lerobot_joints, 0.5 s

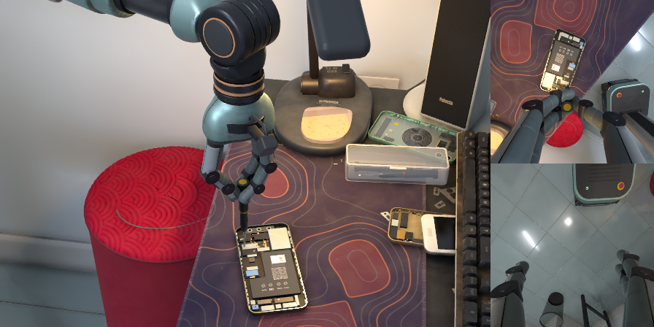R joints 4 0 104 0 -108 -90, 432 -237 65, 0 0 -100, 0 100 0, 126, tips 0 -75 146, 12 74 147, -12 74 147. L joints 19 47 69 47 -94 64, 477 564 120, 3 -5 -100, -20 -98 5, 0, tips 0 5 145, 12 -5 146, -12 -4 145. Torso joints 750. Camera 1127 124 826, -63 44 -65, 58 81 -1
{"right_j1.pos": 3.9, "right_j2.pos": -0.1, "right_j3.pos": 103.9, "right_j4.pos": -0.1, "right_j5.pos": -107.8, "right_j6.pos": -90.0, "right_grip.pos": 100, "right_thumb_x.pos": 0.0, "right_thumb_y.pos": -74.9, "right_thumb_z.pos": 145.6, "right_index_x.pos": 11.5, "right_index_y.pos": 73.6, "right_index_z.pos": 146.7, "right_middle_x.pos": -11.5, "right_middle_y.pos": 73.6, "right_middle_z.pos": 146.7, "left_j1.pos": 19.2, "left_j2.pos": 47.0, "left_j3.pos": 68.9, "left_j4.pos": 47.0, "left_j5.pos": -93.5, "left_j6.pos": 63.7, "left_grip.pos": 0, "left_thumb_x.pos": 0.0, "left_thumb_y.pos": 5.3, "left_thumb_z.pos": 144.5, "left_index_x.pos": 11.5, "left_index_y.pos": -4.6, "left_index_z.pos": 146.0, "left_middle_x.pos": -11.5, "left_middle_y.pos": -3.7, "left_middle_z.pos": 145.5, "t1.pos": 750.3}

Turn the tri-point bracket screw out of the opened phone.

{"right_j1.pos": 3.9, "right_j2.pos": -0.1, "right_j3.pos": 103.9, "right_j4.pos": -0.2, "right_j5.pos": -107.8, "right_j6.pos": -90.0, "right_grip.pos": 100, "right_thumb_x.pos": 0.0, "right_thumb_y.pos": -74.9, "right_thumb_z.pos": 145.6, "right_index_x.pos": 11.5, "right_index_y.pos": 73.6, "right_index_z.pos": 146.8, "right_middle_x.pos": -11.5, "right_middle_y.pos": 73.6, "right_middle_z.pos": 146.8, "left_j1.pos": 17.9, "left_j2.pos": 47.3, "left_j3.pos": 70.3, "left_j4.pos": 47.1, "left_j5.pos": -91.4, "left_j6.pos": 100.4, "left_grip.pos": 0, "left_thumb_x.pos": 0.0, "left_thumb_y.pos": -0.4, "left_thumb_z.pos": 141.7, "left_index_x.pos": 11.5, "left_index_y.pos": -0.5, "left_index_z.pos": 144.3, "left_middle_x.pos": -11.5, "left_middle_y.pos": -1.7, "left_middle_z.pos": 144.5, "t1.pos": 750.2}
